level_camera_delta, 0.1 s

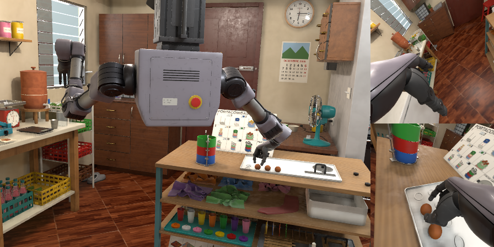R 437 531 1810, -22 97 -14, -45 3 89, 20, tips 15 22 125, 23 71 126, 5 43 74, -11 40 66, -27 37 59. L -575 143 1688, 0 100 0, 22 0 -98, 96, tips 15 12 123, 26 -105 124, 5 -106 125, -16 -106 122, -40 -102 103. Base. Camera 1357, 1 18 98, 100 -4 0

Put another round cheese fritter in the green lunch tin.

R500513500500500500499t500500500i500500500m500500499r500500499l500500500 L500500500 B500500500
